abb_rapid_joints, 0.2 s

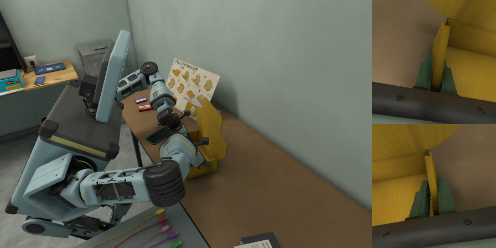R joints 149 26 -117 115 59 -64 89, 585 -84 49, 62 5 -78, 17 -98 7, 13. L joints 146 32 -116 122 59 -75 106, 552 137 30, 59 8 -80, 15 -99 0, 9. Torso joints 244. Base. Camera 386 -754 783, 12 80 -59, 98 -17 -3
T_ROB_R: MoveAbsJ [148.8,25.9,-116.7,114.7,59.5,-64.5,88.9], vmax, fine, tool0;
T_ROB_R: g_MoveTo 13.3;
T_ROB_L: MoveAbsJ [146.2,31.5,-116.0,121.9,58.6,-74.7,106.2], vmax, fine, tool0;
T_ROB_L: g_MoveTo 9.0;
Set_torso [243.8];
Set_base [0.0,0.0,0.0];

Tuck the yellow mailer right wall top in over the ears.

T_ROB_R: MoveAbsJ [147.3,27.5,-115.8,114.2,59.7,-62.2,89.1], vmax, fine, tool0;
T_ROB_R: g_MoveTo 6.3;
T_ROB_L: MoveAbsJ [146.1,31.4,-116.4,122.6,56.3,-75.3,107.7], vmax, fine, tool0;
T_ROB_L: g_MoveTo 0.0;
Set_base [-0.1,0.0,0.0];
